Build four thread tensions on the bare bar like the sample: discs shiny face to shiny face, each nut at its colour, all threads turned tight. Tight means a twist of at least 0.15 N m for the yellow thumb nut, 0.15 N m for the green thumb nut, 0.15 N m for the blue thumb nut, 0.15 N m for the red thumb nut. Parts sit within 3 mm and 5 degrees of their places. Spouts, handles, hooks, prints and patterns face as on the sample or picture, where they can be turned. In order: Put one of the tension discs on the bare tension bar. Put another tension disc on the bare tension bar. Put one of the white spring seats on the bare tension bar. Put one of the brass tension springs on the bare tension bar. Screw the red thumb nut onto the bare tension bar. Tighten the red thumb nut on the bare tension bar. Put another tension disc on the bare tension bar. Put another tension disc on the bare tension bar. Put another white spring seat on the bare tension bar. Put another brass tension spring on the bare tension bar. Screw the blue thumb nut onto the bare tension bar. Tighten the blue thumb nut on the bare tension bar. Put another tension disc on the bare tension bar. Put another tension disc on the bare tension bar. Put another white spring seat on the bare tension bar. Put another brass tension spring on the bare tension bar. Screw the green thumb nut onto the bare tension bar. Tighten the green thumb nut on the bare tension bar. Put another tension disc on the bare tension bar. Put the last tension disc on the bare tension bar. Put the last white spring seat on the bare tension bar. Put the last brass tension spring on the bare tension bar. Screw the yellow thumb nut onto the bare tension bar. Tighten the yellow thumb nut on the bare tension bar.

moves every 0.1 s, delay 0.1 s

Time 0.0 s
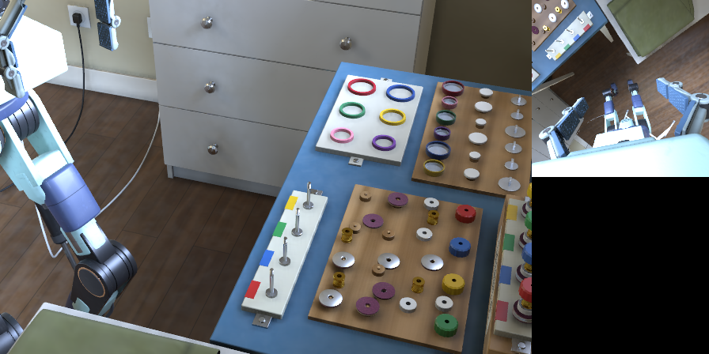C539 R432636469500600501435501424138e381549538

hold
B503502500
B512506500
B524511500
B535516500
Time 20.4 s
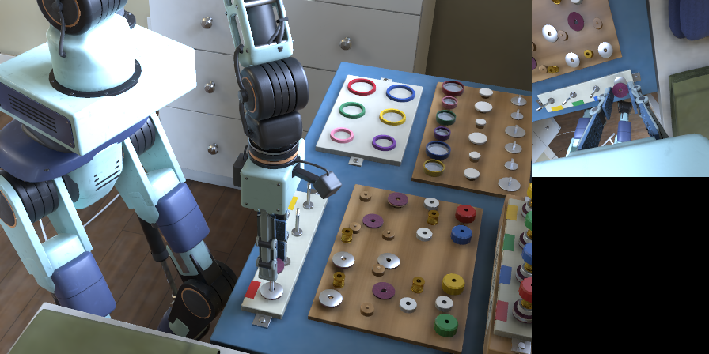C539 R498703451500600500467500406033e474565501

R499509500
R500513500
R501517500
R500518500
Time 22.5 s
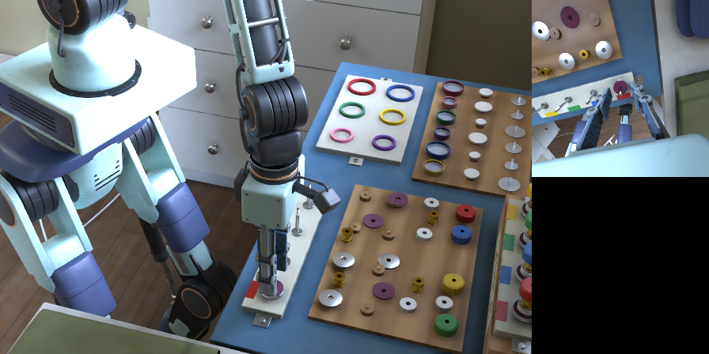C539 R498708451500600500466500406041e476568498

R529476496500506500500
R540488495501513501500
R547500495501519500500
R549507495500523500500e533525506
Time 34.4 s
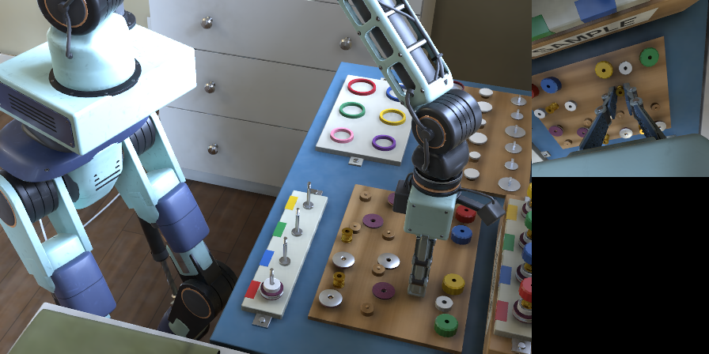C539 R552717452500600500467500406017e502594502

hold
hold
R500495500
R499488500
R497479499
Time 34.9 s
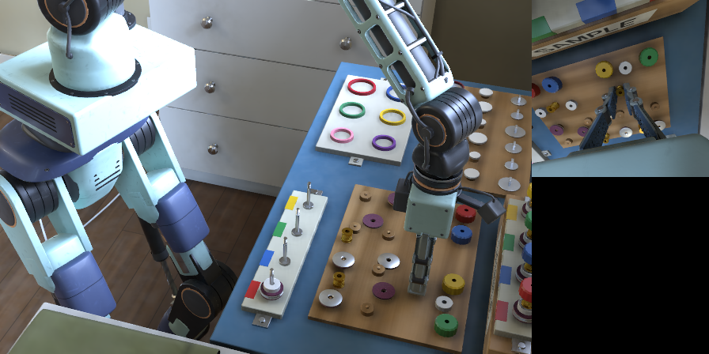C539 R552715452500600500467500406017e502594502

R492474499
R478475499
R463480498500500500500
R454484497
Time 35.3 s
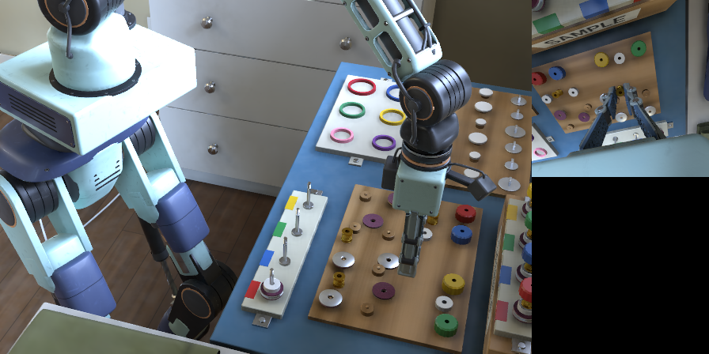C539 R545705452500600500467500406017e497585504

R450488497e476473504
R450491497
R451492497
R450495497
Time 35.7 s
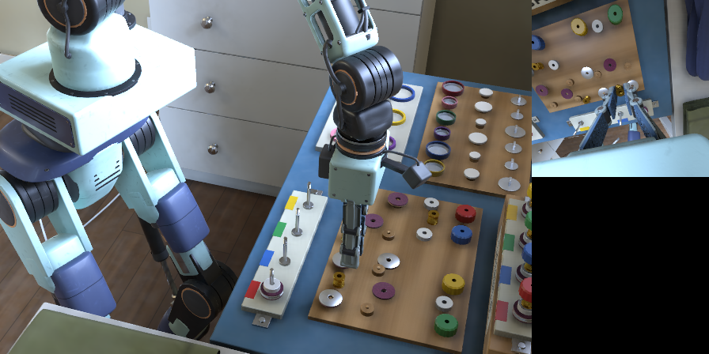C539 R523700452501600500467500406017e486573505

R452499497
R457502497
R465505498
R476505498
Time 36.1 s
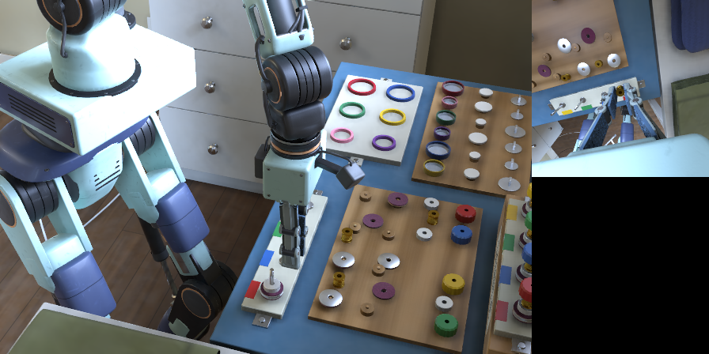C539 R503700451501600500466500406017e475565503

R485504499
R493501500
R498500500
hold
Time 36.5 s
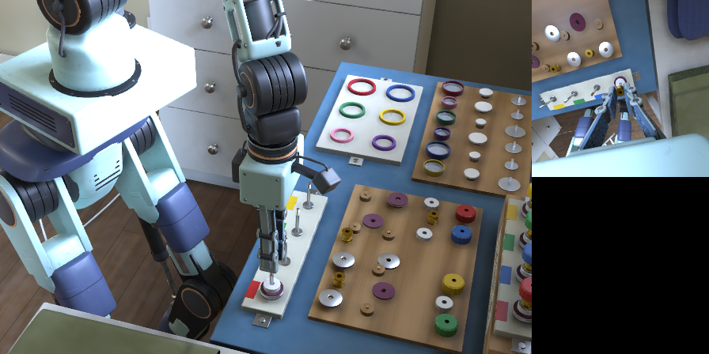C539 R498701451500600500467500406017e472564502

hold
R500500500
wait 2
R500502500
R499503500
